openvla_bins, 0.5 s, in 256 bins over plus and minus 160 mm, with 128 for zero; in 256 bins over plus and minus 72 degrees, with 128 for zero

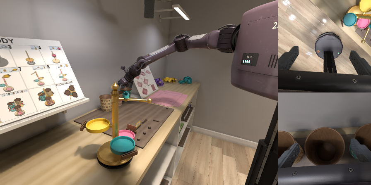R -159 -28 1099, -62 59 51, 47 -24 85, 110. L 28 -157 252, -4 96 29, -12 -29 95, 110. Base. Camera 443, 4 -96 -29

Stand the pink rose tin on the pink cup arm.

120 150 137 127 128 127 254 128 128 128 128 128 128 255 128 128 128
